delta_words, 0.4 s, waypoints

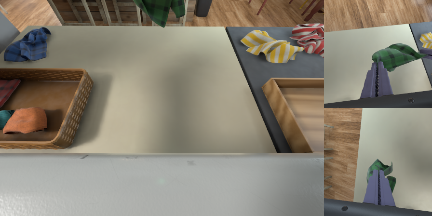R 50 99 457, 0 93 37, -1 37 -93, 2. L -111 100 457, 42 84 34, 91 -39 -16, 3. Base. Head 0 60. Camera 1145, 0 87 50, 100 0 0

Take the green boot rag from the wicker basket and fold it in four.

R right 1 down 29 near 100 tipnear 1 close 2 L down 30 near 100 open 3 B500500500
